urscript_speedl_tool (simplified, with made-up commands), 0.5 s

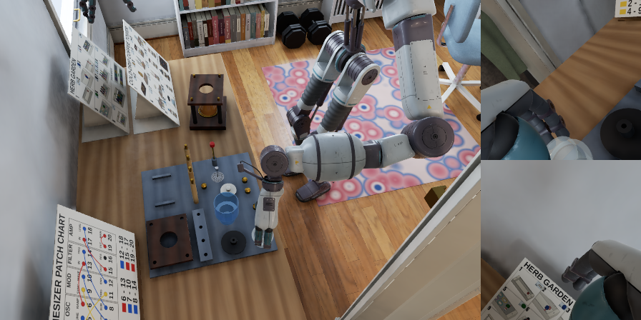R -440 700 1150, 0 100 0, -91 0 -41, 119, tips 21 -14 152, 30 130 154, 6 130 155. L 67 1086 525, 0 100 -3, 5 3 100, 51, tips 22 -21 153, 34 -92 155, 9 -92 155. Base. Camera 1162, 0 80 60, 100 1 0

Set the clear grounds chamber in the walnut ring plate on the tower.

right: speedl(in_tool([0.000, 0.000, 0.000, 0.00, 0.00, 0.00]), a=5)
right: rq_move(0)
right: set_thumb([0.000, 0.000, 0.000])
right: set_index([0.000, 0.000, 0.000])
right: set_middle([0.000, 0.000, 0.000])
left: speedl(in_tool([-0.001, -0.002, -0.037, 0.00, 0.00, 0.00]), a=5)
left: rq_move(185)
left: set_thumb([0.002, -0.027, -0.005])
left: set_index([-0.002, 0.016, -0.004])
left: set_middle([0.000, 0.013, -0.004])
set_base([0.000, 0.000, 0.000])
